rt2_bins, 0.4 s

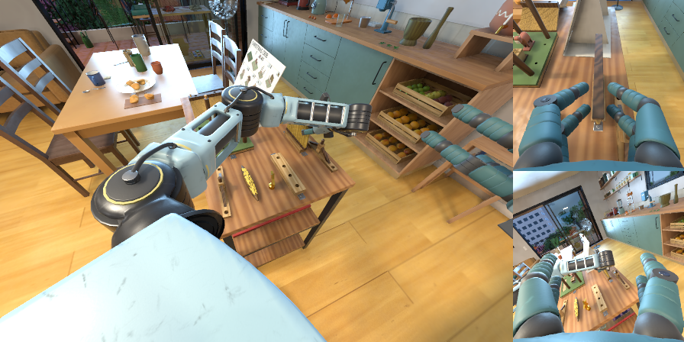R 440 4 386, 58 81 -7, 73 -56 -38, 112, tips 19 -66 131, 19 66 131, -19 66 131, -19 -66 131. L 623 360 133, 24 75 -61, 95 -31 -1, 25, tips 18 20 131, 19 -21 131, -19 -20 131, -19 20 131. Base. Head 49 50. Camera 105 59 539, 42 49 -77, 76 -65 0

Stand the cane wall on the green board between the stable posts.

0 128 128 128 128 128 128 0 128 128 128 128 128 128 128 128 128 128 128 128 128 128 127 128 128 128 229 128 122 128 128 131 128 128 132 128 128 124 128 128 128 128 128 128
